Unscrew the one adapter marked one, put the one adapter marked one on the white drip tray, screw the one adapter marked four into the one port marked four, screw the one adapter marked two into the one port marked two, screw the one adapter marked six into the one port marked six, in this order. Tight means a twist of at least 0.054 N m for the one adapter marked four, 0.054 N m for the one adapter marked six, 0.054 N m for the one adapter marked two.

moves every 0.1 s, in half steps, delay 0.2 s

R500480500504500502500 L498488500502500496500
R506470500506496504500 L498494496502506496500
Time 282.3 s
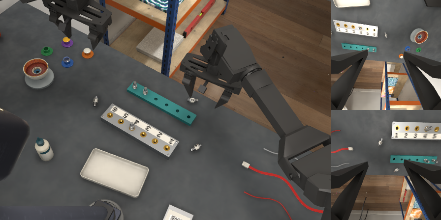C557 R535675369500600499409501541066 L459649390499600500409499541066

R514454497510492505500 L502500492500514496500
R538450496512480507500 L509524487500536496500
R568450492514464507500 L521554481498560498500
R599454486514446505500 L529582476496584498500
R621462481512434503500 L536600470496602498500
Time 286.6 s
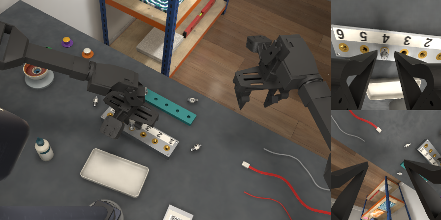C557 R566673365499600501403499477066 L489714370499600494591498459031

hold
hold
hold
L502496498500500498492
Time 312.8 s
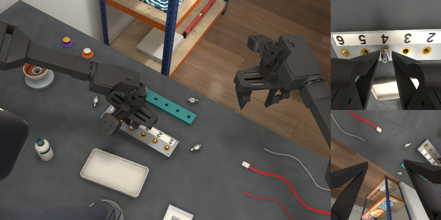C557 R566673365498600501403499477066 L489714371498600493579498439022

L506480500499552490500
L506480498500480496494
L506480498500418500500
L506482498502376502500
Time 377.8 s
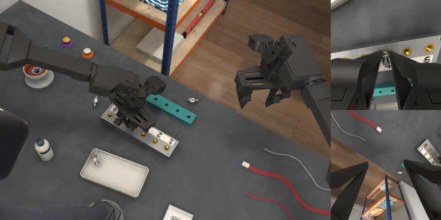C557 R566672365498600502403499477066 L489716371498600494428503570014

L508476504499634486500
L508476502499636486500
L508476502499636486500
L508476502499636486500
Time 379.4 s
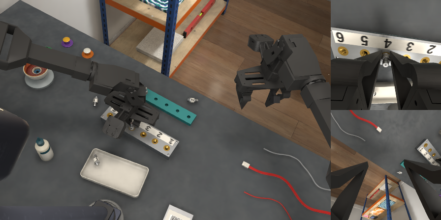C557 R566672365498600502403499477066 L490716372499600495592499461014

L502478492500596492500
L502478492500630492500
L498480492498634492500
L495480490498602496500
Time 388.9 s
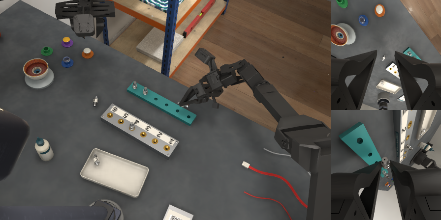C557 R523709385430571490444437446015 L457678421503600494598499519033

R455456445429574482500
R456456443429576480500
R456456443431576480500
R456458443431576478500
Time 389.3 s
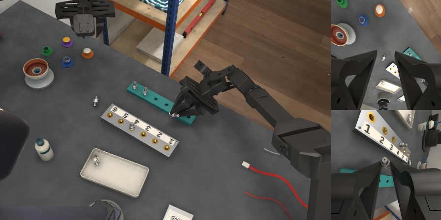C557 R517709376433573485426433506015 L457678421503600494598498519033

R459458446435576478500
R463464448437572478500
R471488456445562479500
R480512465453552481500
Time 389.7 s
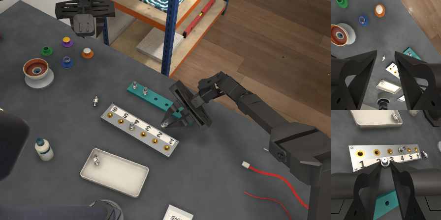C557 R511709366437575480433460562015 L457678421503600494598498519033

R487522481465540484500
R492524493473530490500
R496520498482520493500
R496514500490512497500
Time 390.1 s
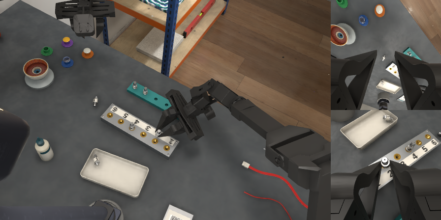C557 R508711360440576477454490588015 L457678421503600494598498519033

R496502502496508498500
hold
hold
hold
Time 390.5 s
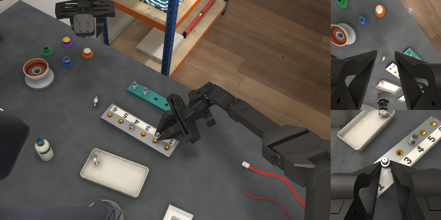C557 R508715360440577475461499592015 L457678421503600494598498519033

hold
R492492504
R488490505502500502500
R486490507
R485488509
R489488509504500502500
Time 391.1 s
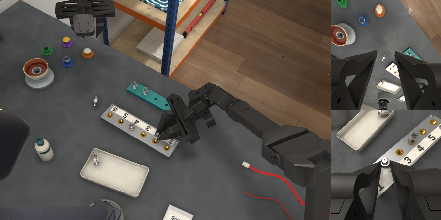C557 R507715360441577476462500593015 L457678421503600494598498519033

R490488507
hold
hold
hold
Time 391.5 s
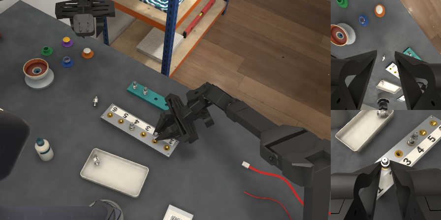C557 R506715360441577476462500592015 L457678421503600494598498519033

R494492502
R496496498502500502500
R496500496
R496502496
R494500498
R494500500
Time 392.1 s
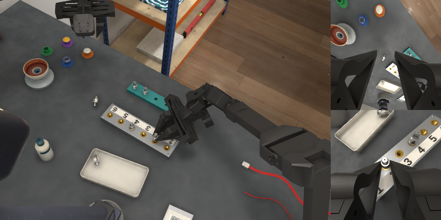C557 R506716360441577476462500592015 L457678421503600494598498519033

R494498500
hold
hold
hold
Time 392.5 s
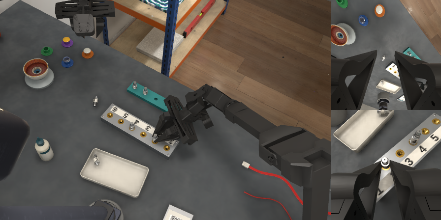C557 R506717359441577476462500592015 L457678421503600494598498519033

hold
R494494500502500502510
R494492500502498500514
R494488504508490498500
R494486506513478491500
R494482508525456478500
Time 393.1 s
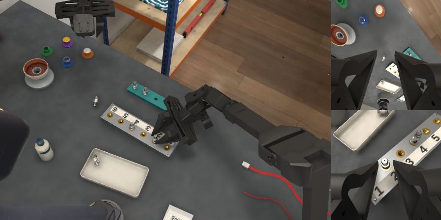C557 R506717359441577475461500592028 L457678421503600494598498519033

R494482506536436466500
R494482506543424455500
R494478508551418451500
R491458513557416456500
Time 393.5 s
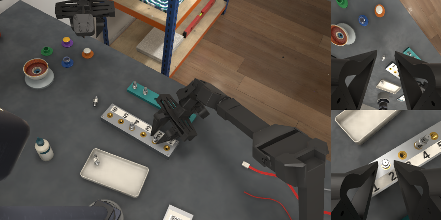C557 R506717360457587474441496581029 L457678421503600494598498519033

R487442517562412466500
R489446513557406476500
R491452511549400485500
R489450511544394491500
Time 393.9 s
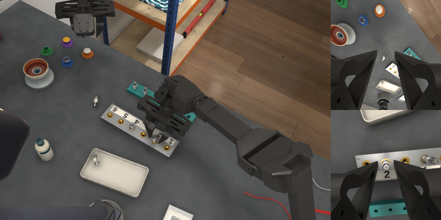C557 R506715360489599487411496545029 L457678421503600494598498519033

R490452507536392494500
R490454507528390496500
R492454504520388499500
R492454504514388499500
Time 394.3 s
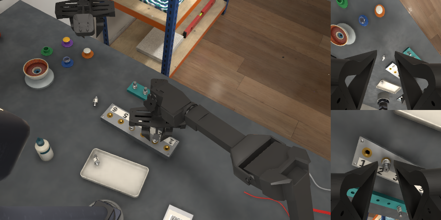C557 R506715361500600502401501488029 L457678421503600494598498519033

R492454504510390499500
R492456504508390500500
R492456504508390502500
R492456506508388502500
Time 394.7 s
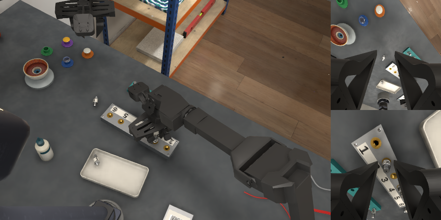C557 R505715361501600505426505432029 L457678421503600494598498519033

R492456506508390502500
R492456506508390502500
R494456508508390500500
R494458508506390500500
